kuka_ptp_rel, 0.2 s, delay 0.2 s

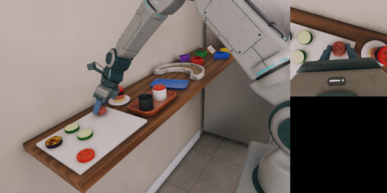R joints 22 41 15 94 18 20 134, 708 -66 37, 49 17 -86, 32 -95 -1, 50. Torso joints 532. Camera 115 419 414, 54 -73 -43, -83 -56 -10

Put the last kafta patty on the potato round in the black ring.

PTP_REL {A1 0.69, A2 -3.54, A3 -0.70, A4 2.74, A5 0.89, A6 0.35, A7 0.76}
GRIP(49.3)
